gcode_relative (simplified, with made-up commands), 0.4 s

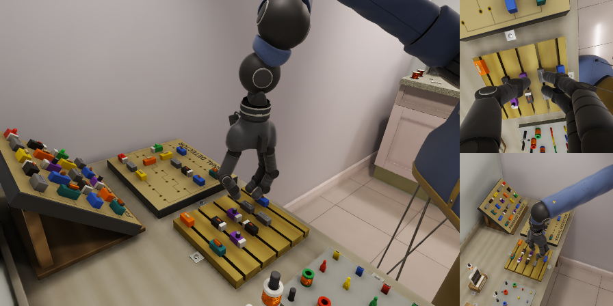R 653 91 863, 1 0 -100, -86 -51 -1, 21, tips 0 -23 177, 15 21 178, -15 21 178. Base. Camera 666 664 1261, 4 -88 -47, -99 -8 7

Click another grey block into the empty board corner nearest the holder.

G91 G1 X-40.0 Y23.7 Z-6.6 A0.0 B0.1 C12.0 S21.1
